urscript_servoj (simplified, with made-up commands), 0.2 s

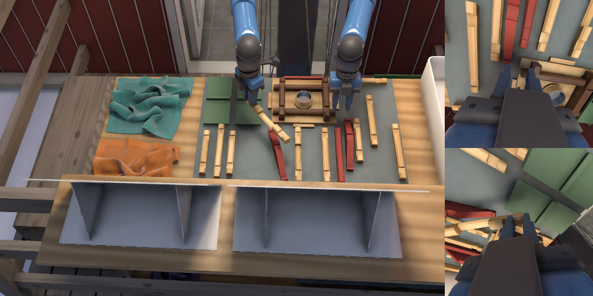R joints -7 4 97 0 -101 59, 459 -170 132, 1 0 -100, -79 -61 -1, 19. L joints -14 -1 97 -2 -86 14, 461 127 102, 18 -1 -98, -1 -100 1, 32. Torso joints 845. Base. Camera 1501 -99 1366, -56 -10 -82, -7 99 -7
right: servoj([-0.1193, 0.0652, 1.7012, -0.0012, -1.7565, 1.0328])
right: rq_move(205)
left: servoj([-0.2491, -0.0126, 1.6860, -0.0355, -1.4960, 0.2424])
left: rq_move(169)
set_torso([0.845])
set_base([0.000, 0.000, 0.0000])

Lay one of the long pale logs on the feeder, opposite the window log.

right: servoj([-0.1787, -0.0014, 1.7919, -0.0009, -1.7810, 0.8527])
right: rq_move(255)
left: servoj([-0.0984, 0.0361, 1.6037, -0.0197, -1.4332, 0.0926])
set_base([0.000, 0.000, -0.0002])
